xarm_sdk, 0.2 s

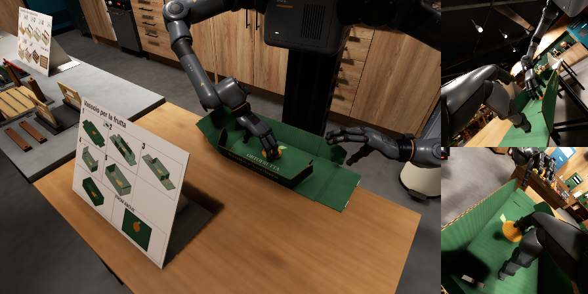R 443 31 17, 1 2 -100, 8 100 2, 96, tips 17 -13 122, 29 105 124, 6 109 124, -18 106 121. L 409 277 92, 26 -74 -62, -20 59 -79, 96, tips 17 12 122, 29 -101 125, 6 -106 124, -18 -107 121. Base. Camera 1073 359 642, -59 -47 -66, -57 82 -7
right.set_servo_cartesian([442.6, 31.2, 16.6, 179.0, 0.3, 175.5])
right.set_gripper_position(850)
right.move_thumb(16.7, -12.6, 121.9)
right.move_index(29.0, 105.4, 123.6)
right.move_middle(5.6, 109.1, 124.0)
right.move_ring(-17.9, 106.5, 121.4)
left.set_servo_cartesian([408.6, 277.3, 91.6, -128.1, 0.5, -160.8])
left.set_gripper_position(850)
left.move_thumb(17.1, 12.2, 122.1)
left.move_index(28.6, -101.3, 125.0)
left.move_middle(5.6, -106.3, 124.4)
left.move_ring(-18.0, -106.8, 120.7)
base.move(0.0, 0.0, 0.0)

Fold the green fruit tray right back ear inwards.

right.set_servo_cartesian([441.7, 30.1, 6.5, 181.3, -0.4, 175.7])
right.move_thumb(16.8, -12.7, 122.3)
right.move_index(28.8, 105.4, 123.6)
right.move_middle(5.6, 111.6, 124.9)
right.move_ring(-18.2, 105.9, 121.4)
left.set_servo_cartesian([369.8, 274.8, 85.9, -128.0, 0.4, -158.3])
left.move_thumb(17.0, 12.1, 121.9)
left.move_index(28.9, -105.3, 123.1)
left.move_middle(5.6, -106.5, 124.4)
left.move_ring(-18.0, -106.6, 120.8)
